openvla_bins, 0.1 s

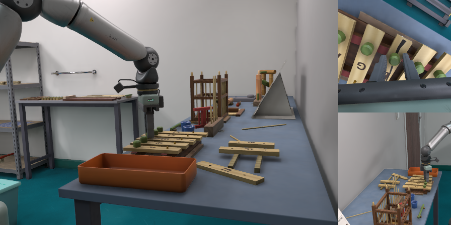R -60 63 961, 4 99 14, -22 -13 97, 30. Camera 1072, -3 -99 -14

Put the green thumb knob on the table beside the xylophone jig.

128 128 128 129 159 132 69
